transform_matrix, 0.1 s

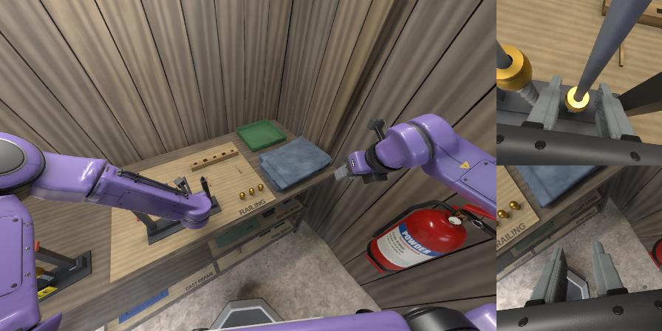R 423 -319 315, 43 0 -91, 0 -100 0, 32. L 511 180 123, 67 30 -68, 41 -91 0, 41. Base. Head -5 46. Camera 131 -8 682, 69 -6 -72, -9 -100 0
right matrix: 0.905 -0.004 0.425 0.423 -0.004 -1.000 0.000 -0.319 0.425 -0.002 -0.905 0.315; gripper: 0.032
left matrix: 0.619 0.406 0.672 0.511 0.274 -0.914 0.300 0.180 0.736 -0.002 -0.677 0.123; gripper: 0.041
base: 0.000 0.000 0.000
head: -0.086 0.802

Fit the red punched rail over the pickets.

right matrix: 0.905 -0.004 0.426 0.422 -0.004 -1.000 0.000 -0.319 0.426 -0.001 -0.905 0.315
left matrix: 0.710 0.407 0.574 0.510 0.315 -0.913 0.258 0.180 0.630 -0.002 -0.777 0.183
